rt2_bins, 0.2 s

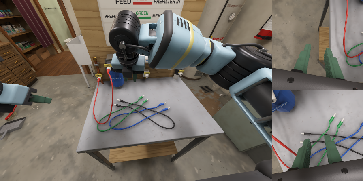R 552 -24 201, 38 -5 -92, -21 -98 -4, 28. L 467 301 195, 53 -6 -85, -18 -98 -4, 28. Base. Head -7 43. Camera 214 -10 442, 73 -9 -68, -12 -99 0

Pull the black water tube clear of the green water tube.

0 106 99 123 131 142 116 189 128 93 123 134 138 95 189 128 128 128 128 128
